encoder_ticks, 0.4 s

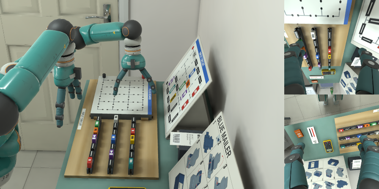R joints 153 48 -77 94 131 -101 -5, 372 0 305, 0 0 -100, 0 100 0, 126, tips 0 -75 146, 12 74 147, -12 74 147. L joints 96 91 -46 95 -73 100 40, 505 354 171, 8 -17 -98, 99 12 6, 126, tips 0 75 145, 12 -74 147, -12 -74 147. Torso joints 390. Base. Camera 730 -906 931, -13 84 -52, 99 16 2
3790,2588,1168,3113,3535,901,1986,126,0,-75,146,12,74,147,-12,74,147,3142,3078,1528,3128,1221,3190,2504,126,0,75,145,12,-74,147,-12,-74,147,390,0,0,2048

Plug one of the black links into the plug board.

3785,2589,1163,3117,3535,908,1985,126,0,-75,146,12,74,147,-12,74,147,3284,2916,1385,3123,1192,3188,2686,126,0,75,145,12,-74,147,-12,-74,147,392,0,0,2048
